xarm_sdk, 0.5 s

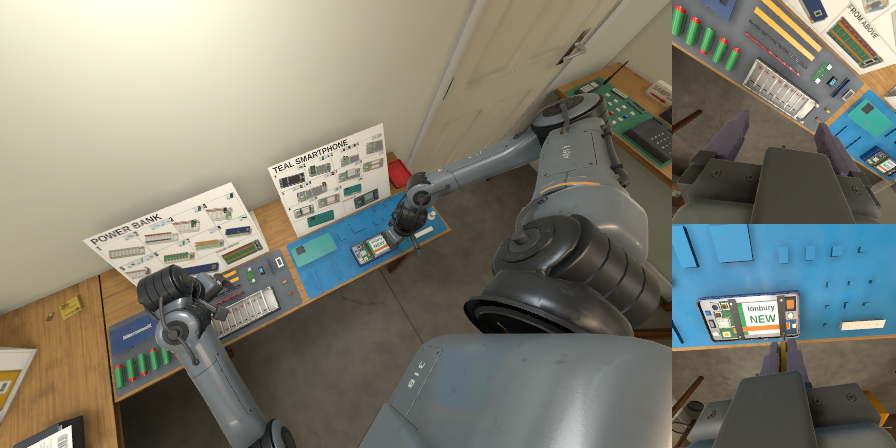R 218 -405 89, 0 0 -100, -32 -95 0, 12. L 495 87 221, 0 0 -100, 0 -100 0, 94. Base. Head -52 66. Camera 197 -47 902, 25 -32 -91, -79 -62 0
right.set_servo_cartesian([217.6, -405.0, 89.2, -180.0, 0.0, -18.4])
right.set_gripper_position(112)
left.set_servo_cartesian([495.2, 86.7, 221.2, 180.0, 0.0, 0.0])
left.set_gripper_position(850)
base.move(0.0, 0.0, 0.0)
head.move(-51.9, 66.0)

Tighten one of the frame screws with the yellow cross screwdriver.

right.set_servo_cartesian([217.6, -405.0, 89.2, -180.0, 0.1, -48.6])
right.set_gripper_position(73)
left.set_servo_cartesian([495.3, 86.7, 221.3, 180.0, 0.0, 0.0])
base.move(0.0, -0.1, 0.0)
